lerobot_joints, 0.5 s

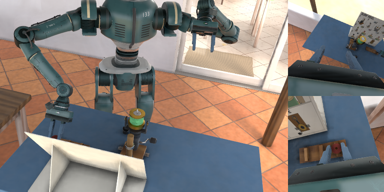R joints 73 66 -113 106 -153 54 98, 470 -384 44, 52 -24 -82, -42 -91 1, 31. L joints 59 71 -17 137 -98 94 41, 399 267 435, 69 -18 -70, -25 -97 -1, 68. Torso joints 483. Base. Camera 1524 -261 970, -81 20 -56, 19 98 9
{"right_j1.pos": 73.2, "right_j2.pos": 65.6, "right_j3.pos": -113.1, "right_j4.pos": 106.3, "right_j5.pos": -153.1, "right_j6.pos": 53.6, "right_j7.pos": 98.4, "right_grip.pos": 29, "left_j1.pos": 58.6, "left_j2.pos": 70.7, "left_j3.pos": -17.0, "left_j4.pos": 137.1, "left_j5.pos": -98.2, "left_j6.pos": 94.1, "left_j7.pos": 41.2, "left_grip.pos": 62, "t1.pos": 482.8, "forward.pos": 0.0, "left.pos": 0.0, "turn_left.pos": 0.0}

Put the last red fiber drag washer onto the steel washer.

{"right_j1.pos": 81.7, "right_j2.pos": 63.6, "right_j3.pos": -110.1, "right_j4.pos": 115.9, "right_j5.pos": -144.2, "right_j6.pos": 60.9, "right_j7.pos": 87.7, "right_grip.pos": 0, "left_j1.pos": 58.7, "left_j2.pos": 70.6, "left_j3.pos": -17.0, "left_j4.pos": 137.1, "left_j5.pos": -98.1, "left_j6.pos": 94.2, "left_j7.pos": 41.1, "left_grip.pos": 62, "t1.pos": 482.4, "forward.pos": 0.0, "left.pos": 0.1, "turn_left.pos": 0.0}
